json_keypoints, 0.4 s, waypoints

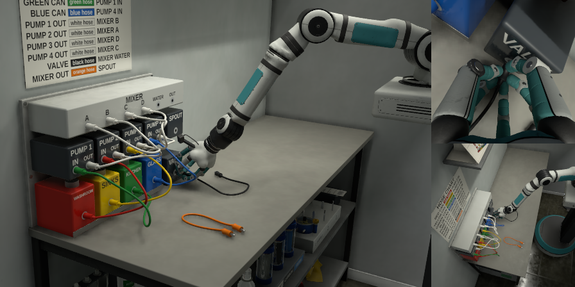R 750 289 42, 67 2 -74, -21 -96 -21, 12, tips 0 -14 144, 20 -7 146, 8 11 144, -8 13 144, -15 -3 144. Base. Camera -109 1666 641, 45 -84 -29, -88 -48 3
{"arm": {"points": [669.0, 286.9, 130.5, 753.0, 304.9, 45.1, 746.4, 273.9, 38.2], "thumb": [0.0, -14.2, 144.3], "index": [19.9, -7.4, 146.4], "middle": [7.7, 10.7, 143.6], "ring": [-8.3, 12.9, 144.4], "little": [-14.9, -3.3, 143.7]}, "base": [0.0, 0.0, 0.000]}

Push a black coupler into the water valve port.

{"arm": {"points": [656.1, 287.1, 116.1, 754.6, 298.6, 47.7, 751.3, 279.5, 42.7], "thumb": [0.0, -9.5, 142.7], "index": [7.9, -2.3, 140.9], "middle": [3.6, 4.9, 139.9], "ring": [-3.7, 5.9, 140.6], "little": [-6.2, -2.4, 140.1]}, "base": [0.3, 0.0, -0.001]}
